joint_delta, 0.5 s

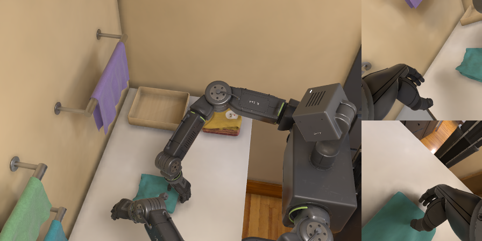R joints 95 15 -117 84 112 -72 -118, 488 -47 846, 37 -2 -93, -93 3 -37, 42, tips 13 12 105, 18 66 105, 3 66 105, -10 66 103, -23 69 92. L joints 98 47 -101 99 69 -50 40, 603 152 982, 7 -2 -100, -92 38 -7, 41, tips 13 -13 105, 18 -66 105, 3 -66 105, -11 -66 102, -23 -68 92. Torso joints 695. Base. Camera 322 707 2121, 13 -65 -75, -98 -19 0

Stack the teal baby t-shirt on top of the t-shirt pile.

R460447479358596445396499t500501500i500500500m500500500r500499500l500499500 L500500500501500500500501t500500500i500500500m500500500r500501501l500500500 B500500500
